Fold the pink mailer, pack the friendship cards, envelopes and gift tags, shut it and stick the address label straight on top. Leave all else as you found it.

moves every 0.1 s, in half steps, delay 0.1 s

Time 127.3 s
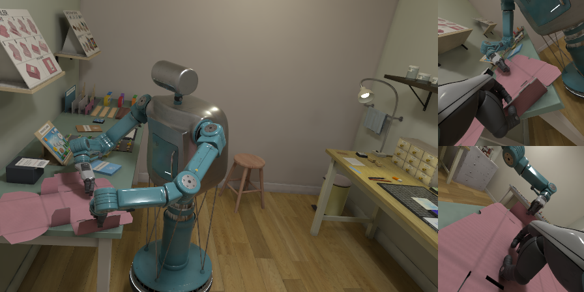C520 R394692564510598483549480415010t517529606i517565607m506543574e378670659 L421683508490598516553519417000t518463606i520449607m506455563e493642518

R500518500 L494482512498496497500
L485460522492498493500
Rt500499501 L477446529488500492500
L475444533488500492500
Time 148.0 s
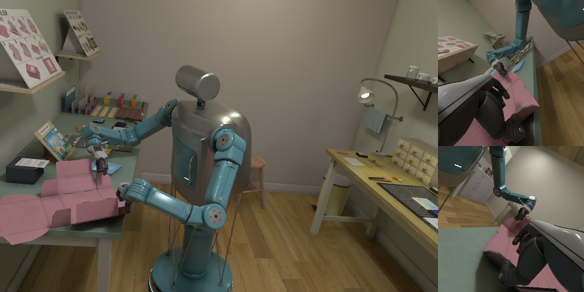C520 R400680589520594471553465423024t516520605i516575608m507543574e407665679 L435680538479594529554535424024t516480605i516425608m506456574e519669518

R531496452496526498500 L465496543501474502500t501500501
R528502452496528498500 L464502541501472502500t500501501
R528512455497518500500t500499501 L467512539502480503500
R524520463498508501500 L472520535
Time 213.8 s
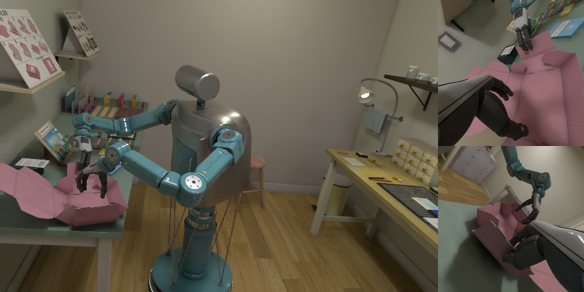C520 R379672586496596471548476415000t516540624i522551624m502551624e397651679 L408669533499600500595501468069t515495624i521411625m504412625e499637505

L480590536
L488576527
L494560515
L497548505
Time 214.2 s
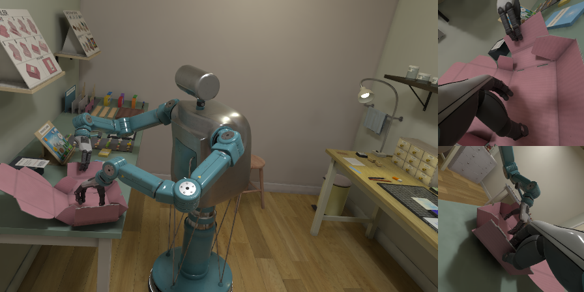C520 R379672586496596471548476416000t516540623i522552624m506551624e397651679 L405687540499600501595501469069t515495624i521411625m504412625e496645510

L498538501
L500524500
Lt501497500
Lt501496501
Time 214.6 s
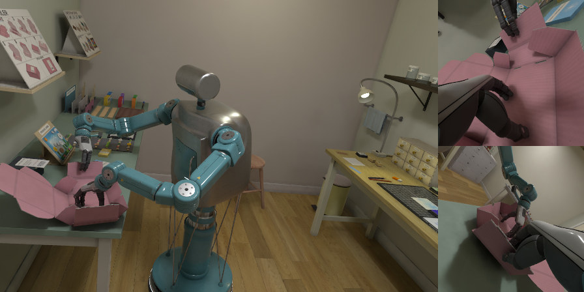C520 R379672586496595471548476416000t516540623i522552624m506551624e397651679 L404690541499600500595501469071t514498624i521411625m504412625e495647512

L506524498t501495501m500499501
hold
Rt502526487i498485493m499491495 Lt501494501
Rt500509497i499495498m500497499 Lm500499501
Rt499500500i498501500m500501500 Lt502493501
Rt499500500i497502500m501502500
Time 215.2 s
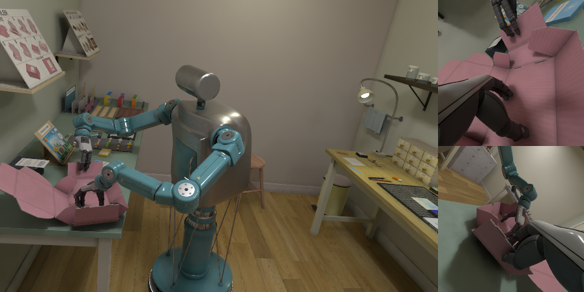C520 R379672586496595471548476416000t517539624i526551624m505551624e397651679 L404690541499600500595501469071t514498624i521411625m504412625e495647512

Rt499499500i499502500m501502500 Lt502492501m500499501
Rt500499499i500502500m501502500 Lm500499501
Rt499495499i500506500m500506500 Lt502492500
Rt499489500i500512501m499512501 Lt502495500i500501500
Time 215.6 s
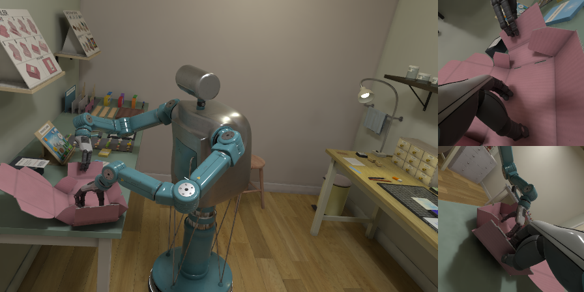C520 R379672586496595471548476416002t516537624i522554625m506554624e397651679 L404690541499600500595501469070t514497624i521411625m504412625e495647512

Rt499489501i499512501m499513501 Lt501493500i500504500m500502500
Rm499509501 Lt501487501i500508501m500504500
Ri499504500 Lt501489501i500505501m500503500
Lt501491500i500501500m500502500
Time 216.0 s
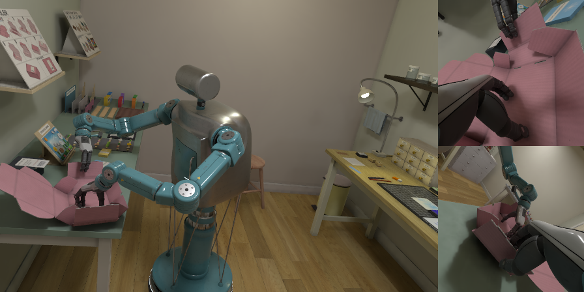C520 R379671586496595471548476416026t515526624i522567626m505567625e397651679 L404690541499600500595501469069t514497624i521415625m504412625e496648512

Lt501493500i500499500
Lt501495500m500499500
Li500498500
Rm499501500
Lt501496501
hold
R497498500 Li500497500m500499500
R496486501 Lt501497500
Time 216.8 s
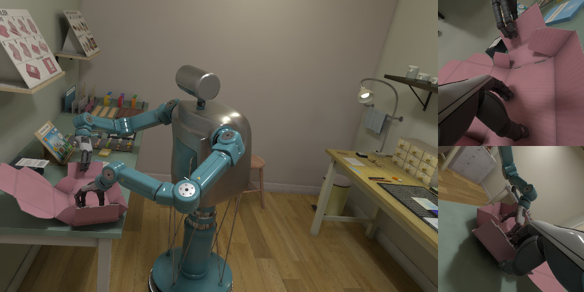C520 R379671586496595471548476416029t515525624i521568625m504569625e397651679 L404690541499600500595501469067t514497624i521415626m504413625e496648512

R497472502
R495460504
R494454499502500499500
R496458473508502504500
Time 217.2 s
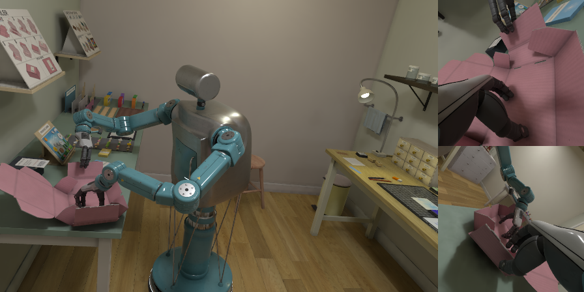C520 R378666587496595471548476416029t515525624i521568625m504569625e396649679 L404690541499600501595501469068t514497624i521415625m504413625e496648512

R497470441516502508500
R497484416522502511500
R496500406522504511500
R495532420517504509500
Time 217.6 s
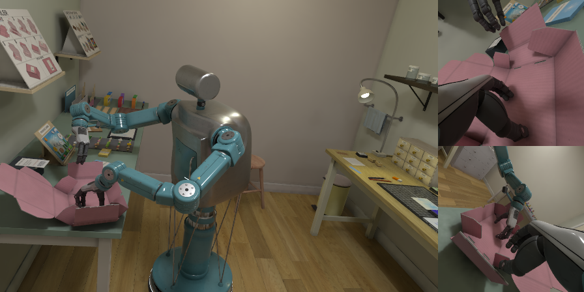C520 R378659577491598480548487413029t515525624i521568625m504569625e392642666 L404690541499600501595501469068t514497624i521415625m504413625e496648512

R490560446511502507500
R492550473
R495522491501500502500
hold
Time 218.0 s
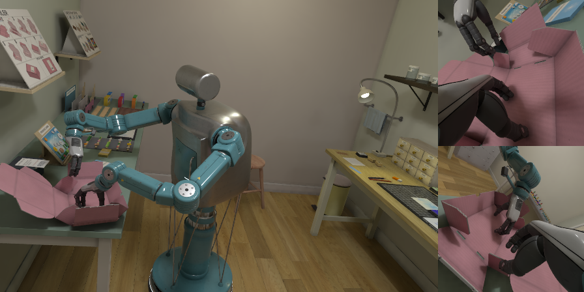C520 R376667566486599490547497412029t515525624i521568625m504569625e394641653 L404690541499600501595501469068t514497624i521415625m504413625e496648512

hold
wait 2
R496502498
R496504498
hold
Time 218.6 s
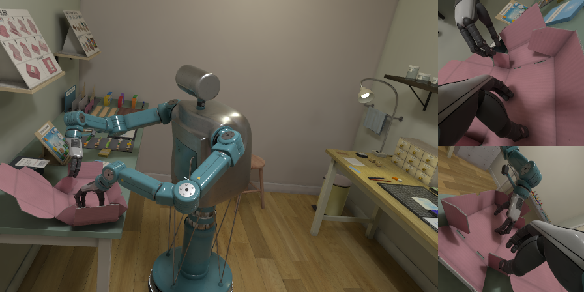C520 R376667566486598490547497412029t515525624i521568625m504569625e394641653 L404690541499600501595501469068t514497624i521415625m504413625e496648512

hold
R494520499496498498500t500506500i500495500m500495500
R491540502495494497500
R491546505495494497500i500495500m500495500
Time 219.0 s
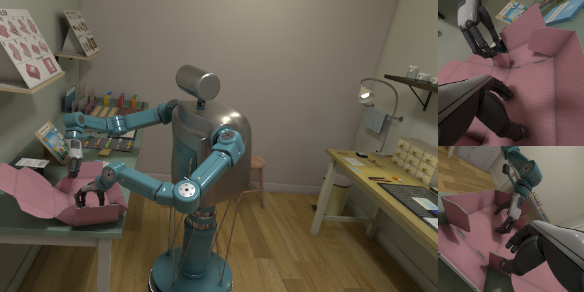C520 R376670565487598488548495412024t515528625i521566625m504567625e394642653 L404690541499600501595501469068t514497624i521415625m504413625e496648512

R493538501496496498500t500505500i500495500m500495500
R496526498500500500500t500504500i500495500m500495500
R498514494504504502500t500505500i500495500m500494500
R499508493505506503500t500505500i500494500m500494500
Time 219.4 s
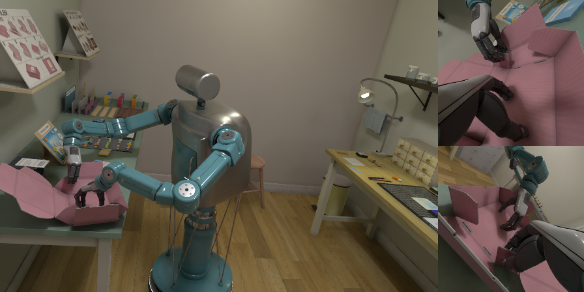C520 R375677566488598486549494413012t515533625i521560626m504560626e395646654 L404690541499600501595501469068t514497624i521415625m504413625e496648512

R499506493505506503500t500505500i500494500m500494500
R501506494t500505500i500494500m500494500
Rt500505500i500495500m500495500
Rt500503499i500497499m500499499
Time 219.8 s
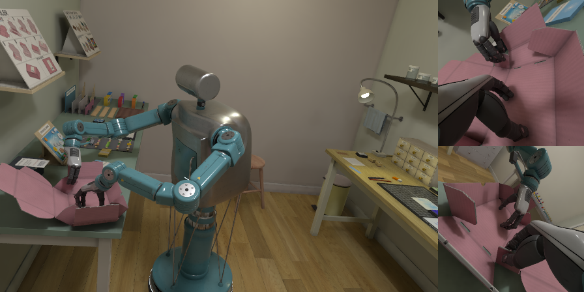C520 R375677565486598489547497412001t515538625i521554626m504554626e395646653 L404690541499600501595501469068t514497624i521415625m504413625e496648512

Rt501509496i499495497m501498498
R499504498501500502500t501515494i499492496m501496497
R506506498502506512500t502516494i499491496
R515508496500512523500i499490496m500495497
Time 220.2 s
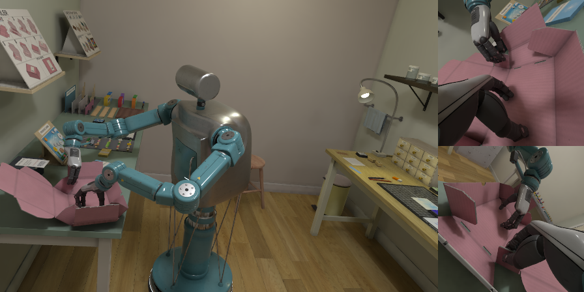C520 R375678565484598490546498411000t515540624i521553625m504553625e395646653 L404690541499600501595501469068t514497624i521415625m504413625e496648512

R519510498501514530500
R519512498499514531500
R519514498497514531500
R518516501492512529500
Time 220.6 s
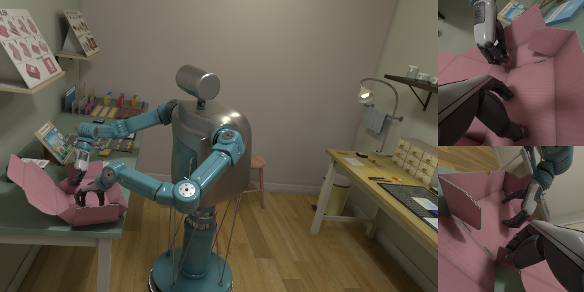C520 R379679564463592492536507407000t515540624i521553625m504553625e396648657 L404690541499600501595501469068t514497624i521415625m504413625e496648512

R517518502490508529500e506520523
R518520503490508529500
R521526504488512520500
R522530505487516510500
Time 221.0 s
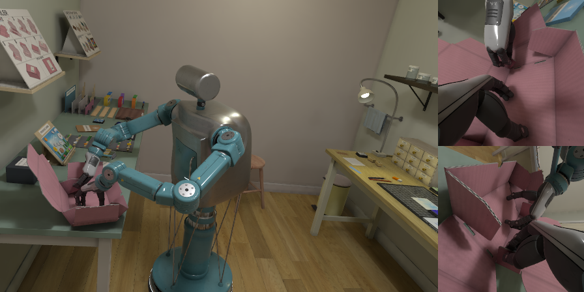C520 R382681565443582489528507404000t515540624i521553625m504553625e397652662 L404690541499600501595501469068t514497624i521415625m504413625e496648512

R514522504491510502500
R504514502497504500500
R500508500
hold
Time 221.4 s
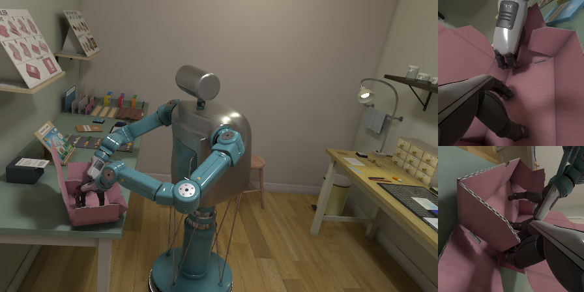C520 R385684565440579488522502402000t515540624i521553625m504553624e400658664 L404690541499600501595501469068t514497624i521415625m504413625e496648512

Rt503518493i499489495 Lm500499501
R500508497502506496500t505528486i499481491m501491497 Lt501501501i500494501m500495501
R502510493501514494500t506535481i498477488m501488495 Lt501509501i500490501m500488501
R504514489502518493500i499476487 Lt501512500i500483499m500484500
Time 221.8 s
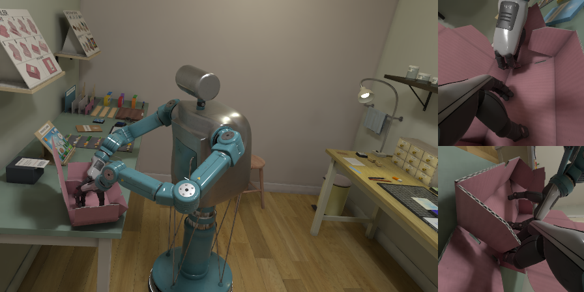C520 R385684565440579490519502402000t514541624i519552625m504553624e401658664 L404690541499600501595502469071t514497624i521411626m504412625e496648512

R504516489502520493500 Lt501514499i500488499m500484500
R504518489501524492500t506535480 L506522495500500500500t502516497i500491498m500488499
R503520488498528488500 L506516495t502512496m500489500
R500522484497532487500 L503510498t501511496m500490499
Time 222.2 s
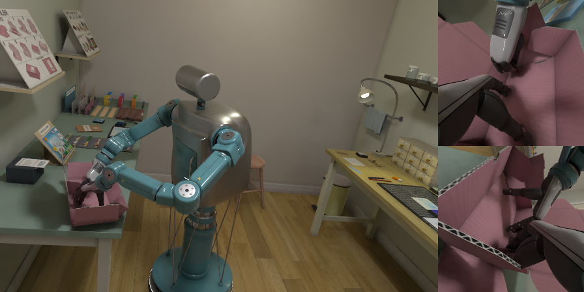C520 R386685563442582498504500400000t515541624i521552625m504552624e403660658 L404690541498600500595502468096t515508624i521396625m504395625e496648512

R500524484496532488500 L506500498t501510496
R500522490497522490500 L506464498
L506422498t500498501m499500500
L512398496t501495503m500504501e500448477
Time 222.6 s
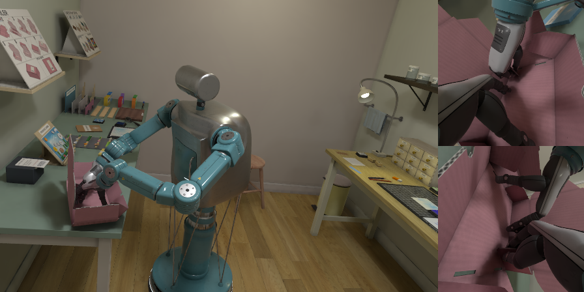C520 R386687560447584504486496401000t514541624i521552625m504552624e407663652 L405685541498600500595502469096t516518620i521396625m504388624e496647511

L522400493t499495503m500505501
L537408486503494500500
Rt507534481m501490496 L548420480504488502500m500502500
L552448472507478505500
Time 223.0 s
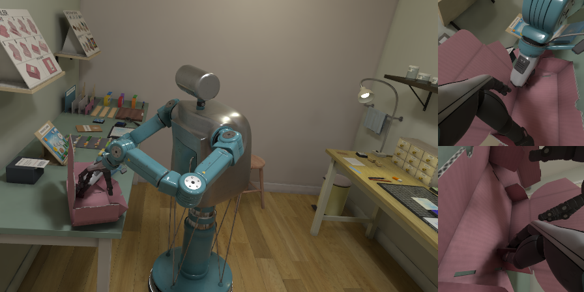C520 R386687560446584504486496401000t514541624i521552625m504552624e407663652 L411665539498600501596503471096t515512623i521396625m504393625e498638506

R500518503503502495500 L549478466509470508500
L547496463510466510500
L544500462510466510500
L544504462510466510500
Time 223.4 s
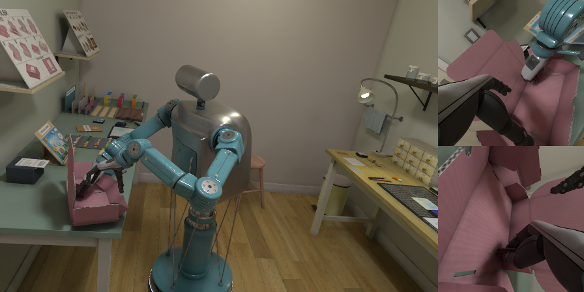C520 R386687560447584505485496401000t515541624i521552625m506552624e407663652 L421659532490599506599510493096t515512623i521396625m504394625e511637500

L543506461510466510500
L544504462510466510500
L544504462510466510500
L543504464510464510500
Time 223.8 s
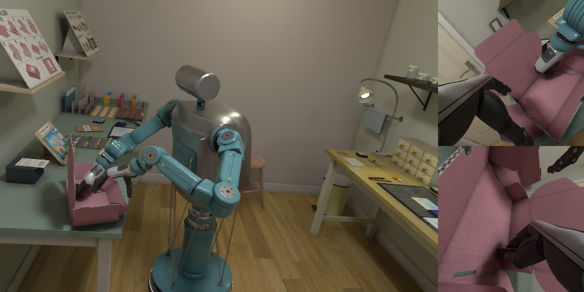C520 R386687560447584505485496401000t515541624i521552625m506552624e407663652 L430660524481598510597517519096t515512623i521396625m504394625e527638498

L543504464510464510500
L544504465510466510500e565482502
L544504465510466510500
L543504464510466510500
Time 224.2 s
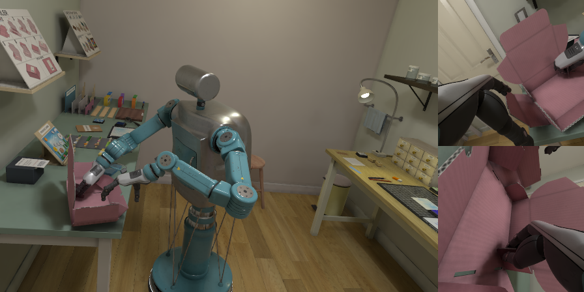C520 R386687560447584505485496401000t515541624i521552625m506552624e407663652 L439660516471595511587521544096t515512623i521396625m504394625e541636498

L541504465507468509500
Rt508535481m499490496 L528502478505478506500
hold
hold
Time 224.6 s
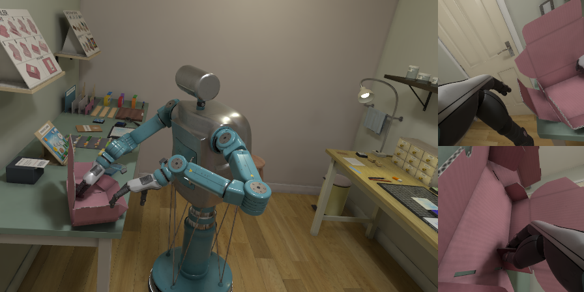C520 R386687560447584505485496401000t515541624i521552625m505552624e407663652 L446660510463592510575524561096t515512623i521396625m504394625e552632499

hold
L499502498
hold
Rt508535480m500491496
hold
hold
Rm501492497
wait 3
L501536502493498513500
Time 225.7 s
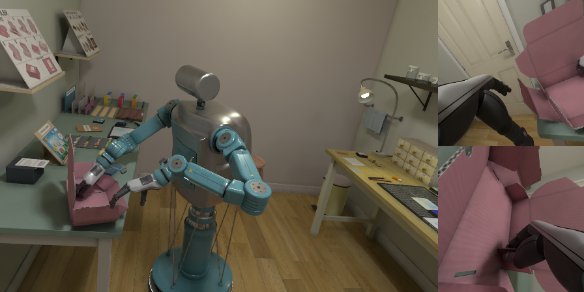C520 R386687560447584505485497401000t515541623i521552625m504553624e407663652 L446661510464593510576523561096t515512623i521396625m504394625e552632499

R498520501 L507568505486498527500
R498522501 L509582511482500532500
R500524503 L505576516482498529500
L492554532487490518500
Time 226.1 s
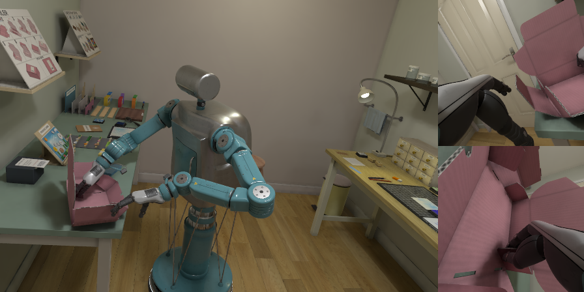C520 R386687560446584505485496401000t515541623i521552625m504553624e407663651 L447673511447585501569542559096t515512623i521396625m504394625e558636502

R498524504t506534481m501488495 L478526546492482509500
L467506552498478501500
L464500554500476497500e418590529
R498524504 L464498554501474494500
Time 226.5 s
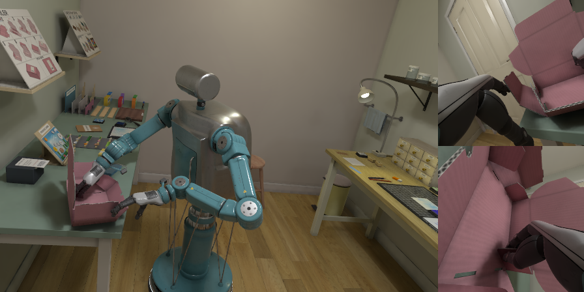C520 R386687560446584505485496401000t514541623i520552625m503552624e407663652 L443678521443582490558549565096t515512623i521396625m504394625e552653508

L464496551502476496500
L467496529500488500500
L473498504497498502500i500498499
L484500492496502501500i501498499
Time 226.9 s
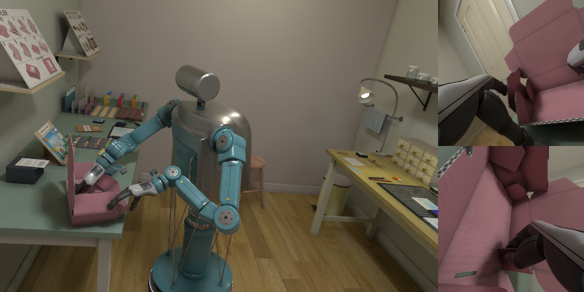C520 R386687560446584505485496401000t514541623i520552625m503552624e407663651 L436677529445582483550548572096t515512623i521395625m504394625e535668516

hold
R498524504503500495500 L496502498500502500500
hold
Li501495498
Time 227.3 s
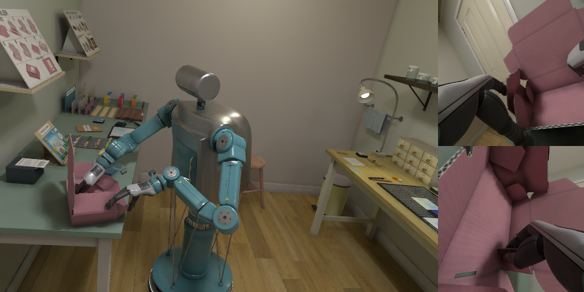C520 R386687560446584505485496401000t514541623i520552625m503552624e407663652 L435677528445581482550550571096t515512623i521397625m504394625e534668516

Lt500493501i501497499m500503500
L494500499500504500500t500487501i500498499m500508500
L489498499500510503500t500484501i500499500m500513500
L487496500500512503500t500495501m500513500
L490496500500510500500t500503500m500512500
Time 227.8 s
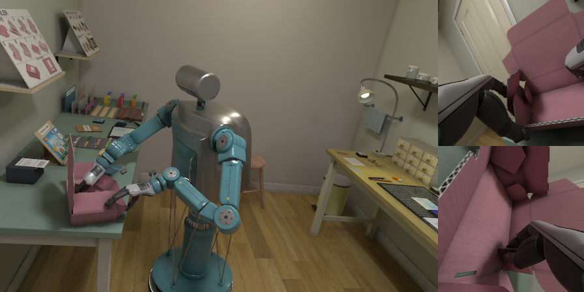C520 R386687560446584505485496401000t514541623i520552625m503552624e407663652 L434677528443581485553550569084t515500624i520397625m504404625e535667516

L490496500502508499500t501487500i500509502m500501500
L490496500501506502500t502468498i500519504m500503500
L492498499501506502500t503455494i500527504m500507500
L493498501t502466494i500524502
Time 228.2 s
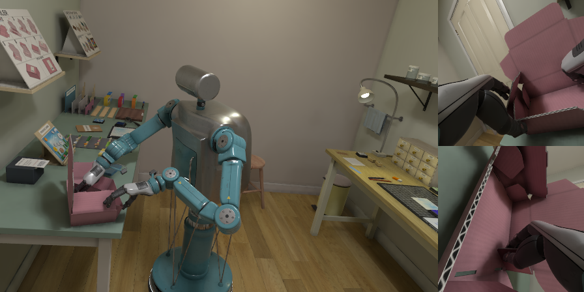C520 R386687560446584505485496401000t514541623i520552625m503552624e407663652 L432675529442580488556550566061t516485625i520406627m504411625e536666514

L493498498498504501500t501476493i500522497m500514498
L492500499498504504500t500493497i500515495m500511498
L492500499498504504500t499503501i500505496m500507499
L492500499498504504500t499501503i501505498m500509501
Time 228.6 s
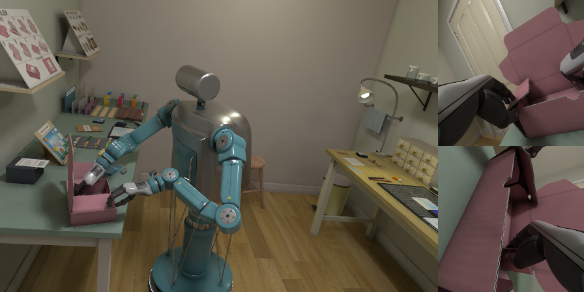C520 R386687560446584505485496401000t514541623i520552625m503552624e407663652 L431675529440579489557552564022t515463620i520427626m504426623e536665513

L492502499497502505500t500504503i501500500m500505501
L490504497496500508500
L489508499496500511500i500497501e502506506
L489508499494500512500m500501500
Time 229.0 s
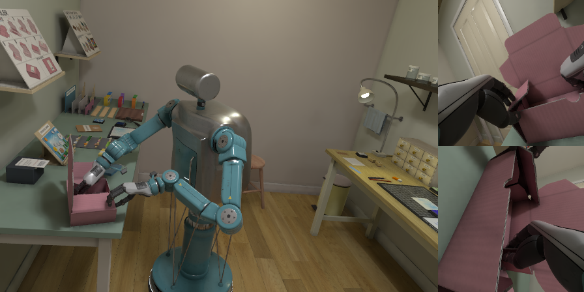C520 R386687560446584505485496401000t514541623i520552625m503552624e407663652 L430674529436575487554557562024t513468623i521427625m504430625e537666514

L492510499493498513500t503501500i500498500
L494510502493496513500i500498500
Lt503502501
L494508502500500503500
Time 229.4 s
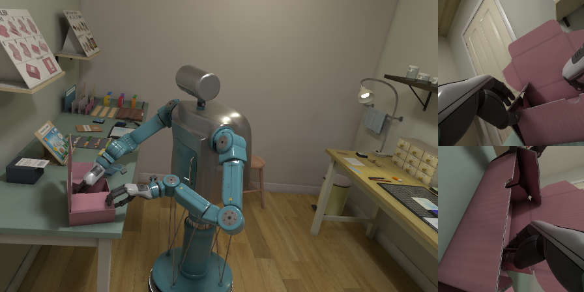C520 R386687560446584505485496401000t514541623i520552625m503552624e407664652 L429674529429568483548565560026t513468623i521425625m504429625e539668516

L494506499501500502500i500499500m500501500
Lt503503501
L494506499498500501500t502502501
L494504499491500507500t501501500m500501500
